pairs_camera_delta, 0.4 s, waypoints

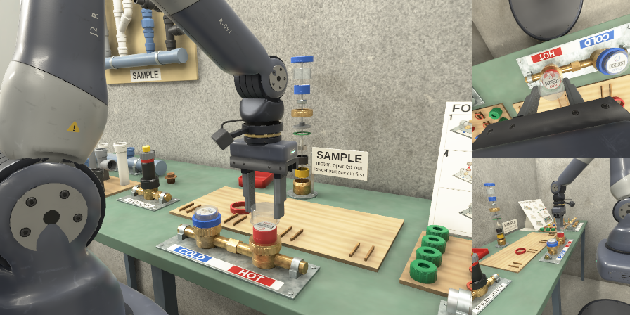R 50 89 602, 4 97 22, -81 -10 58, 48. Base. Camera 340, -4 -97 -23

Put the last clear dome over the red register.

position x=+0 y=+6 z=+2 grip=-5
